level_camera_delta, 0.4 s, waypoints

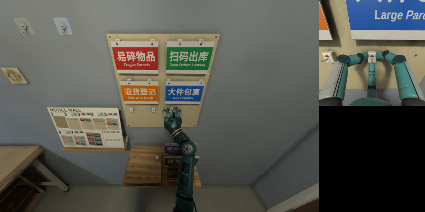R 72 377 525, 2 -3 100, 87 49 0, 20, tips 0 -18 152, 17 10 152, -15 9 152. Base. Head 86 33. Camera 733, 0 55 84, 100 0 0

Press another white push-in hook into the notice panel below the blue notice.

R500499495500500500505t500497500i502501500m498502500 B500500500
